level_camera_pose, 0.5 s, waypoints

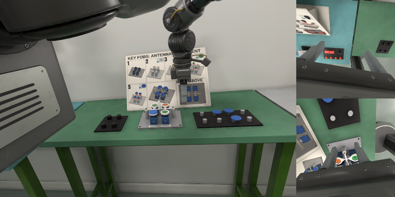R 115 238 593, -1 100 0, -12 0 -99, 47. L -555 3 813, 0 100 0, 96 0 -28, 110. Base. Camera 348, -4 36 93, 99 12 0
R529560398499600500488500401047 L361501453500600500596500472110 B500500500

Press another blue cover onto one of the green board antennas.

R559570399500600500487500401047
